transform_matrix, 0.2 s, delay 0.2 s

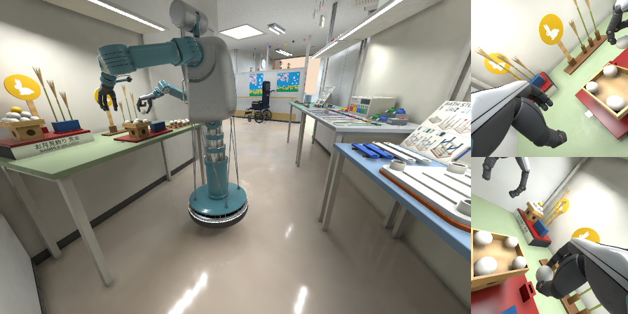R 499 -78 909, 29 10 -95, 91 27 31, 18, tips 15 24 124, 15 70 125, 7 45 63. L 535 187 952, 0 -1 -100, -94 35 0, 56, tips 15 -11 124, 21 -82 125, 4 -82 125. Base. Camera -155 1148 1036, 1 -93 -37, -100 -1 -1
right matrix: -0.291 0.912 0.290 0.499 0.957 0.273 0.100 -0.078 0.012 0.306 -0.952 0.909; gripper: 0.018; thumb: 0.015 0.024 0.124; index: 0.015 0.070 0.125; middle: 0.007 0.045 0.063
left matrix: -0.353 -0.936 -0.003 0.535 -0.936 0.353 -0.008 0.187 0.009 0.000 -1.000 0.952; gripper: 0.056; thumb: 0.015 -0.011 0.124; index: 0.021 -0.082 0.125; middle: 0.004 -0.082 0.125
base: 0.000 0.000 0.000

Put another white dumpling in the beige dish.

right matrix: -0.327 0.870 0.368 0.529 0.945 0.299 0.133 0.006 0.006 0.391 -0.920 0.894; gripper: 0.003; thumb: 0.016 0.033 0.122; index: 0.016 0.061 0.123; middle: 0.007 0.045 0.062
left matrix: -0.353 -0.936 -0.003 0.535 -0.935 0.353 -0.009 0.187 0.010 0.000 -1.000 0.952; thumb: 0.015 -0.010 0.124; middle: 0.005 -0.082 0.125
